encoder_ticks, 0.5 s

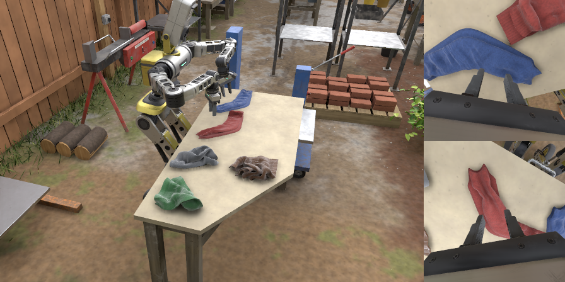R joints 95 52 -90 128 -86 89 37, 343 -167 888, 3 2 -100, -63 78 0, 40. L joints 88 45 -91 133 77 -93 53, 339 144 856, 18 7 -98, -56 -81 -16, 41. Torso joints 320. Base. Camera 831 -1738 1803, -25 79 -56, 95 30 1
3130,2644,1019,3503,1064,3064,2467,40,3052,2558,1011,3567,2924,992,2656,41,320,0,0,2048

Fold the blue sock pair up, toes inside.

3125,2748,1018,3513,1067,3085,2376,40,3011,2367,981,3539,2934,982,2675,41,319,0,0,2048
